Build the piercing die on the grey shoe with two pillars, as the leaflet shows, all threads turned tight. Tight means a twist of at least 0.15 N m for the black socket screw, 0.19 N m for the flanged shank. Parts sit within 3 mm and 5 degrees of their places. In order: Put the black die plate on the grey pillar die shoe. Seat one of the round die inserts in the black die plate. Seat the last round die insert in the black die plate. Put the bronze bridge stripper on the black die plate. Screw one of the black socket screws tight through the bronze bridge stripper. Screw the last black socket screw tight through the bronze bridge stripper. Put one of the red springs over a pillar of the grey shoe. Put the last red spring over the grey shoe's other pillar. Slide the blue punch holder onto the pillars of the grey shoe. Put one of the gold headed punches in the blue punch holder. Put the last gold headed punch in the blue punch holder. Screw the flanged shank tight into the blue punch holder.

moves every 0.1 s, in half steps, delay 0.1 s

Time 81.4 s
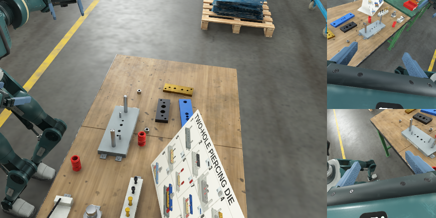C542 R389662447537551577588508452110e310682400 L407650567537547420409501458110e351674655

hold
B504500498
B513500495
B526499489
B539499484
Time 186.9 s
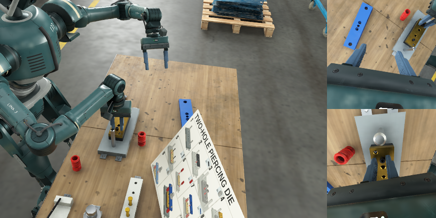C542 R469717462501600500401501489021e419676407 L506681518513584447403499476072e463659609

R500498500500390500500
R500500500499390498500
R498500501499390498500
R500498500500390500500
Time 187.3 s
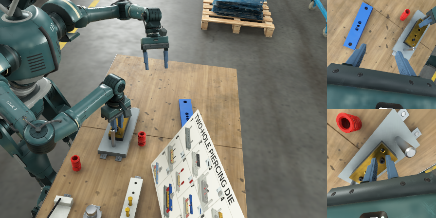C542 R469717462501600500442501419021e419672406 L506681518513584447403499476072e463659609

R500500500500392500500
R500500500499390498500
R500500500500390500500
R500498500498392501500
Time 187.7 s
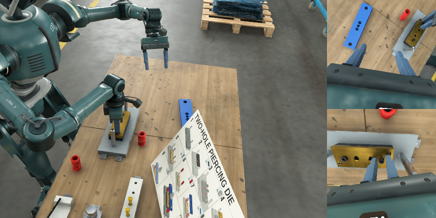C542 R469717462502600501522500403021e420668405 L506681518513584447403499476072e463659609

R500500500497390499500
R500500500500390500500
R499500498500392500500
R500500500500392500500
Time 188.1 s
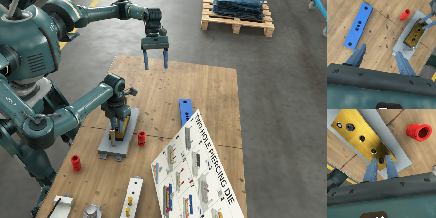C542 R469716462501600500587499451021e420665404 L506681518513584447403499476072e463659609

R500500500500390500500
R500498500500390500500
R500498500499390498500
R500500500499390498500
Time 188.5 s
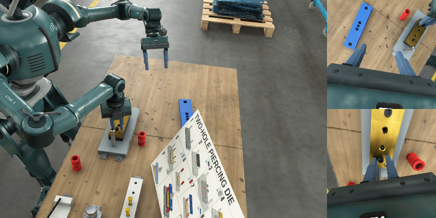C542 R469716462501600501595499531021e421663404 L506681518513584447403499476072e463659609

R500500500498392501500
R500498500498390501500
R500500500500390500500
R500500500500392500500
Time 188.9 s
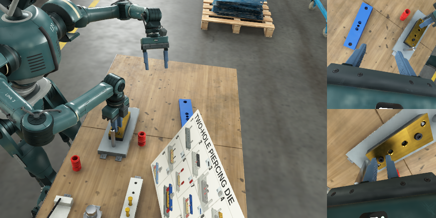C542 R469716462501600500540499592021e421660404 L506681518513584447403499476072e463659609

R500500500500398500500
R500500500500436500500
R500500500500478500500
hold
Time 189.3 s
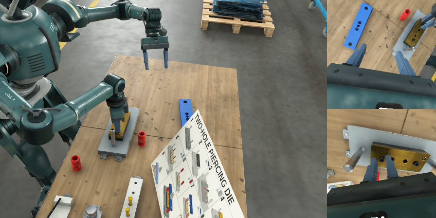C542 R469716462501600501473499596021e421659403 L506681518513584447403499476072e463659609

hold
R500500500500548500479
R500500500500594500500
R500500500500610500500
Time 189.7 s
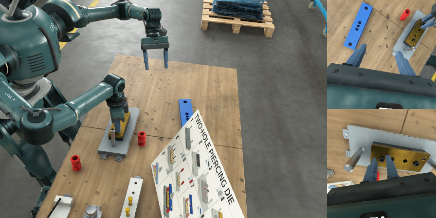C542 R469716462501600501485499599021e421659403 L506681518513584447403499476072e463659609

R500500500500610500500
R500500500500610500500
R500500500502608499500
R501500502502610499500
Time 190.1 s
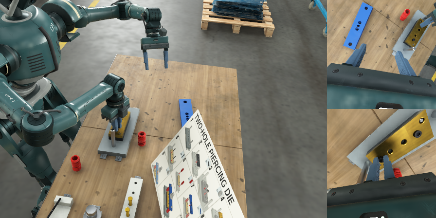C542 R469716462501600500563499577011e421661404 L506681518513584447403499476072e463659609

R501500502503610501500
R501500502503610501500
R503500501500610500500
R503500501500610500500
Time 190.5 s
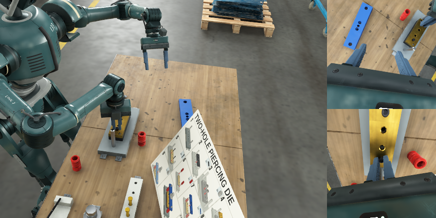C542 R469716462501600501600499505010e420663404 L506681518513584447403500476072e463659609

R503500501502608499500
R503500501502610499500
R503500501500610500500
R503500501500610500500
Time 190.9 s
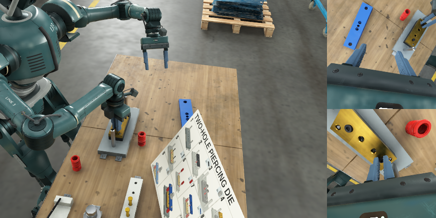C542 R468716462501600501571500430010e420666404 L506681518513584447403500476072e463659609

R503500501502604499500
R504500500501580497500
R504500500499552498500
R504500500500540500500
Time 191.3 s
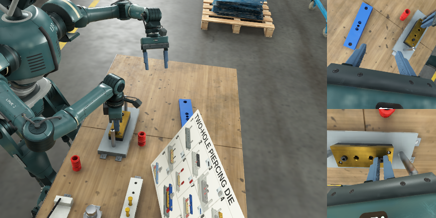C542 R468716462501600500505500400010e420668405 L506681518513584447403500476072e463659609

R504500500502536499500
R504500500501536497500
R504500500501540497500
R504500500500566500500
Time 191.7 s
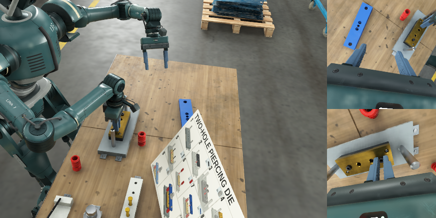C542 R468716462501600500475501403010e420670405 L506681518513584447403500476072e463659609

R504500500500596500500
R504500500501606497500
R504500500501608497500
R504500500502610499500
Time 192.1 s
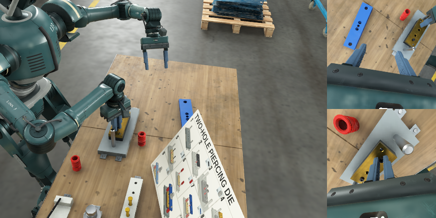C542 R468716462501600500423501437010e419672406 L506681518513584447403500476072e463659609

R504500500500610500500
R504500500500612500500
R503500501502602499500
R502500499501564497500
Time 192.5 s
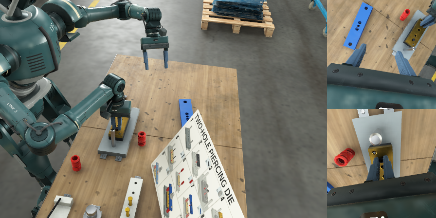C542 R469716462500600500401500516010e419676407 L506681518513584447403500476072e463659609

hold
hold
R503500501500500500500
hold
hold
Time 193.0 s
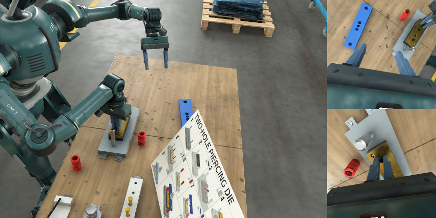C542 R469716462501600501410501543010e418678408 L506681518513584447403500476072e463659609

R502500499499454498510
R502500499499406498500
R502500499500392500500
R500500500500392500500
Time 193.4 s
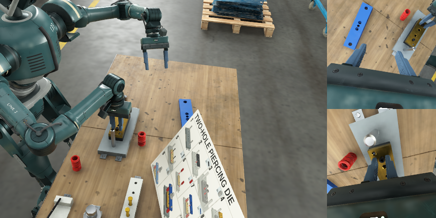C542 R469716462501600500400501509020e419676407 L506681518513584447403499476072e463659609

R500500500499390498500
R500500500499390498500
R500500500498390501500
R500500500498390501500
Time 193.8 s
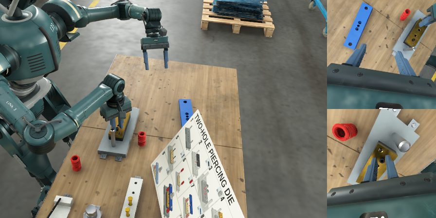C542 R469716462502600501426502433020e419672405 L506681518513584447403499476072e463659609

R498500501500390500500
R500498500499392498500
R500500500499392498500
R500500500500390500500
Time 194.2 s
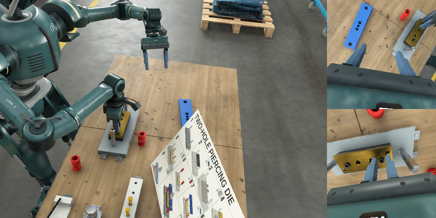C542 R469716462501600500500500400020e420668405 L506681518513584447403499476072e463659609

R500500500500390500500
R500500500500390500500
R500500500498390501500
R502500499499392498500
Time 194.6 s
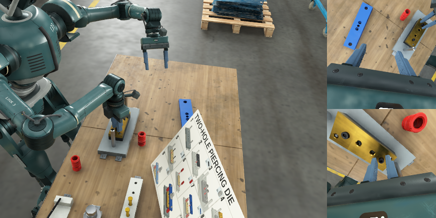C542 R469716462501600501575500434020e420665404 L506681518513584447403499476072e463659609

R500500500499392498500
R499500498498390501500
R500500500500390500500
R501500502500392500500
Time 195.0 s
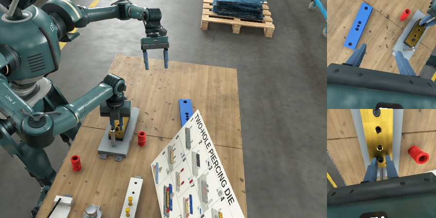C542 R469716462501600500599499511020e421663404 L506681518513584447403499476072e463659609

R500500500500390500500
R500500500500390500500
R500500500499390498500
R500500500499390498500
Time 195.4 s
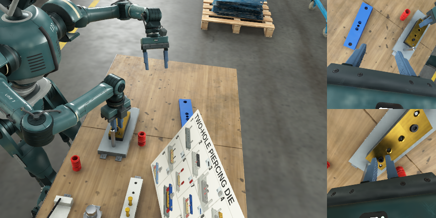C542 R469716462501600501559499581020e421661403 L506681518513584447403499476072e463659609

R500500500498392501500
R500500500498400501500
R500500500500438500500
R500500500500478500500
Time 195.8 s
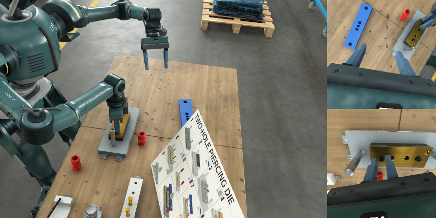C542 R469716462501600500481500598020e421659404 L506681518513584447403499476072e463659609

hold
hold
R500500500500548500479
R500500500500594500500
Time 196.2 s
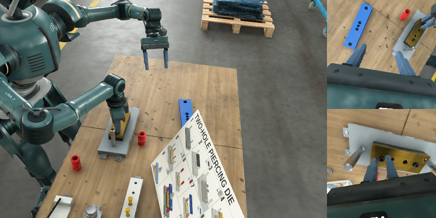C542 R469716462501600501472500596020e421659404 L506681518513584447403499476072e463659609

R498500501500608500500
R500500500500608500500
R500500500502610499500
R498500501502610499500
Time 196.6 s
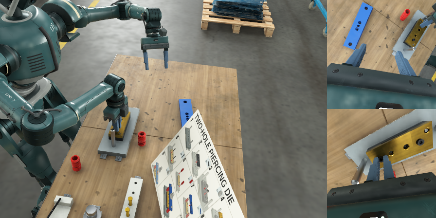C542 R469716462501600500546500589010e421660404 L506681518513584447403499476072e463659609

R501500502503608501500
R501500502503610501500
R501500502502610499500
R502500503502610499500
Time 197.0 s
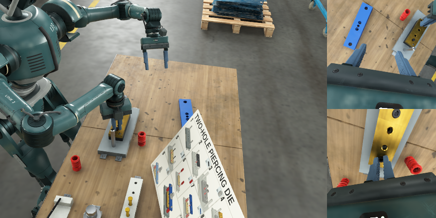C542 R469716462501600500597499525010e421662404 L506681518513584447403500476072e463659609

R502500503502608499500
R504500502502610499500
R504500502502608499500
R504500502502604499500
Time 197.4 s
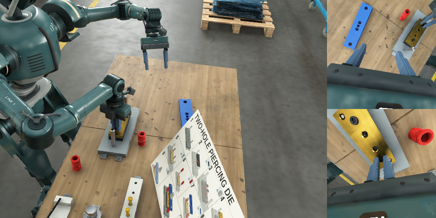C542 R468716462501600500583500445010e420665404 L506681518513584447403500476072e463659609

R505500501502578499500
R505500501501552497500
R505500501501540497500
R507500501502536499500
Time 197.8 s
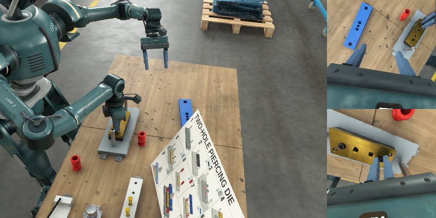C542 R468717462500600500537500407010e420667404 L506681518513584447403500476072e463659609

R507500501501536497500
R507500501501536497500
R507500501501536497500
R507500501501536497500
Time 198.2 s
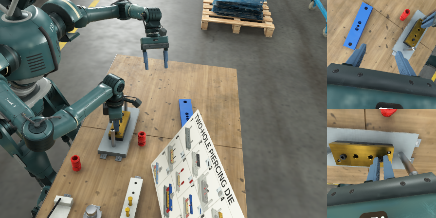C542 R468717462500600500511500401010e420668405 L506681518513584447403500476072e463659609

R507500501501536497500
R506500499501536497500
R506500499501538497500
R506500499501542497500
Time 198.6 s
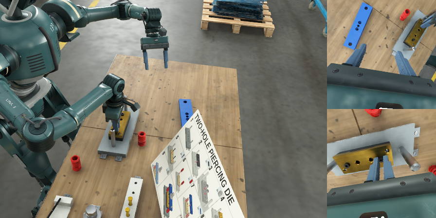C542 R468717462500600501483501401010e420669405 L506681518513584447403500476072e463659609

R506500499499566498500
R506500499499594498500
R506500499502608499500
R505500497502610499500
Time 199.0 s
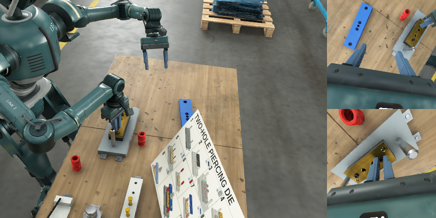C542 R468717462500600500437501422010e420671406 L506681518513584447403500476072e463659609

R505500497499610498500
R505500497499608498500
R505500497500610500500e494528510
R502500496500604500500
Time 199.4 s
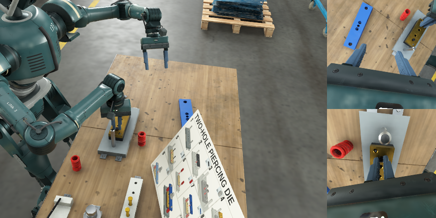C542 R468717463501600501400501494010e419675407 L506681518513584447403499476072e463659609

R502500496500564500500
R502500496500522500500
hold
hold
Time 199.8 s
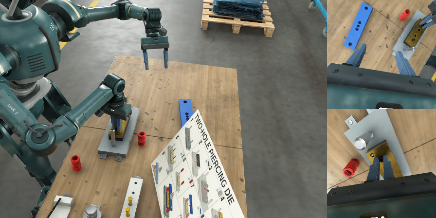C542 R469717463501600501409500542010e418679408 L506681518513584447403500476072e463658609

R500500500
hold
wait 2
R501500497499454498510
R501500497499408498500
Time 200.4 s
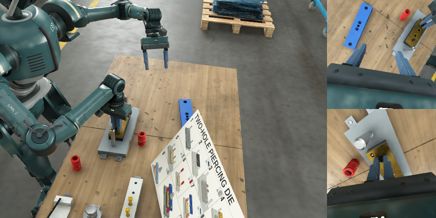C542 R469717463501600501407501538010e418679408 L506681518513584447403499476072e463658609

R501500497498394501500
R501500497498392501500
R500500500499390498500
R500500500499390498500
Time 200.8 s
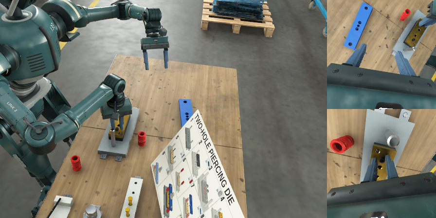C542 R469717462501600500409501458020e419674407 L506681518513584447403499476072e463658609

R500500500500390500500
R500500500500390500500
R500500500500390500500
R500500500500390500500
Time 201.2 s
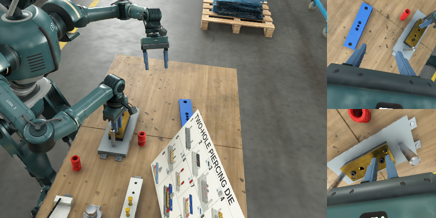C542 R469717462501600501470501405020e419671405 L506681518513584447403499476072e463658609

R502500499499390498500
R500500500499390498500
R500500500498392501500
R500500500498392501500
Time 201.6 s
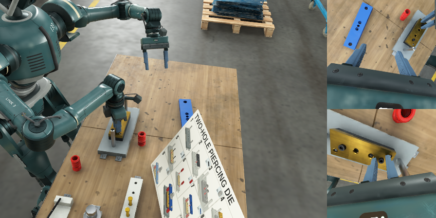C542 R469717462501600501551500414020e420667404 L506681518513584447403499476072e463658609

R500500500500390500500
R500498500500392500500
R500500500500390500500
R500500500500390500500
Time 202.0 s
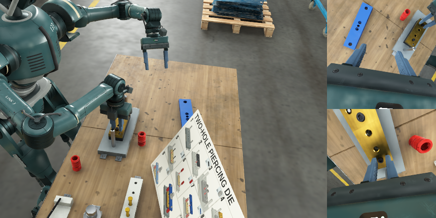C542 R469717462501600500598499480020e420664404 L506681518513584447403499476072e463658609

R500500500499390498500
R500500500499390498500
R500500500500392500500
R500500500500392500500
